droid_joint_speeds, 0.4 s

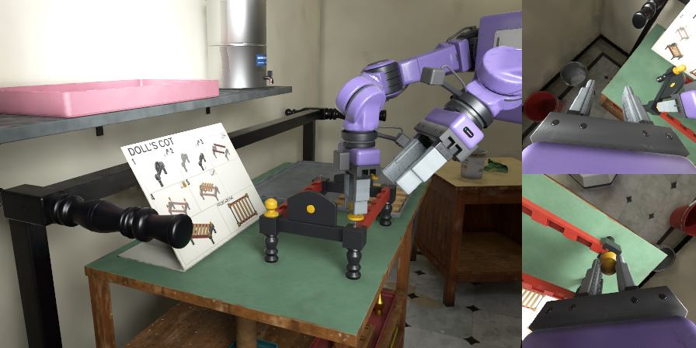R joints 75 1 94 64 41 106 -154, 528 63 918, 0 -1 -100, -6 100 -1, 27. L joints 92 76 79 127 30 62 42, 542 259 1027, 70 -10 -71, -14 -99 0, 50. Torso joints 810. Base. Camera 877 875 1204, -18 -95 -25, -98 19 -1

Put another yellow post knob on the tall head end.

[0.00, 0.01, -0.01, 0.02, 0.00, -0.01, 0.00, 1.00, 0.00, 0.00, 0.00, 0.00, 0.00, 0.00, 0.00, 0.47, 0.000, 0.000, 0.000, 0.000]
